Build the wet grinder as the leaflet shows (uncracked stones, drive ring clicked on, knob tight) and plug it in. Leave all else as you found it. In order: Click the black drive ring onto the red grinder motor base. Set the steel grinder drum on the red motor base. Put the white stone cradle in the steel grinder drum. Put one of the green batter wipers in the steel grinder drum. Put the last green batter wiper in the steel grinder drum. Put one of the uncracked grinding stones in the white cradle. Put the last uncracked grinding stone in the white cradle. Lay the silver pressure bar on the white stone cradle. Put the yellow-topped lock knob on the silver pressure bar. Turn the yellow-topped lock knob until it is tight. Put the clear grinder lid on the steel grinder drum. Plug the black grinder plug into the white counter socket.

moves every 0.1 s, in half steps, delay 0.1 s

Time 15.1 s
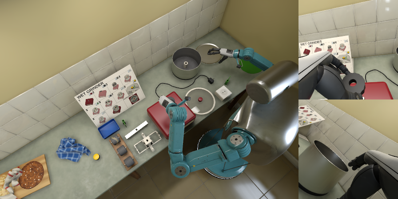C563 R605786479447582521424443531096t515488623i521606624m504606625e711786437 L516748372526587541585499447031t516487624i516426626m506455563e527754284

R501518498e507518511 L503516497502500501500e488528506
Re505506509
hold
hold
R500502500 L500502500
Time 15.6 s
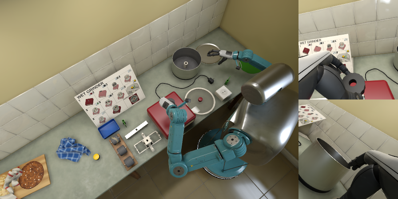C563 R605789478447582522424443530096t515488623i521606624m504606625e712790439 L517750371526587542585500447031t516487624i516426626m506455563e525759285

hold
L502510504500502500500
L510532513500504500500
L513552519500506500500
L513556516
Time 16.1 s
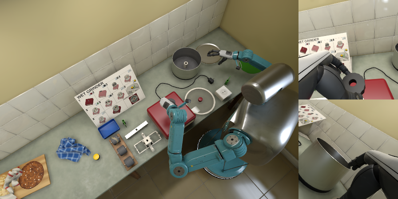C563 R605790478447582521424443530096t515488623i521606624m504606625e712790439 L518755373527587542584500445031t516487624i516426626m506455563e526761284

L510544510
L503522505502502501500
hold
L500500500500500500500
hold
hold
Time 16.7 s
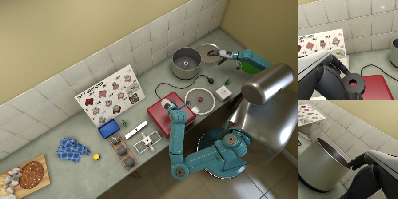C563 R605790478447582521424443530096t515488623i521606624m504606625e712790439 L520763375527587541583501444031t516487624i516426626m506455563e528766283

L500504500
L501508498
L501518498
L500528500
L500532500
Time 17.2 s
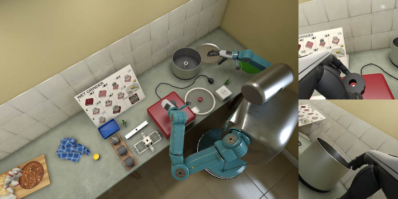C563 R605790478447582521424443530096t515488623i521606624m504606625e712790439 L520765375527587541583501444031t516487624i516426626m506455563e528767282

L500528500
L501518498
hold
L500500500
hold
